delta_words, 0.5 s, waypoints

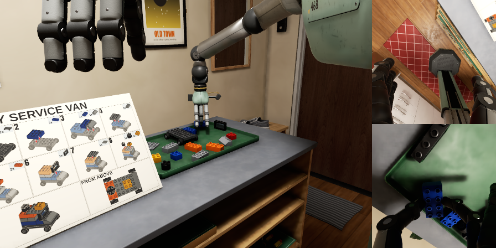R 59 348 1173, 0 100 -3, 1 -3 -100, 25, tips 0 -23 144, 23 94 136, 0 20 146, -23 94 136. L -71 1 274, 0 100 0, 10 0 99, 126, tips 0 76 145, 23 -74 147, 0 -74 147, -23 -74 147. Base. Camera 397, -1 29 96, 100 4 0

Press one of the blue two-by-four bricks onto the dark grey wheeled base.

R left 65 up 31 near 59 cw 18 close 15t500526489i500492505m500463480r500492505 L right 0 tipaway 0 B500500500
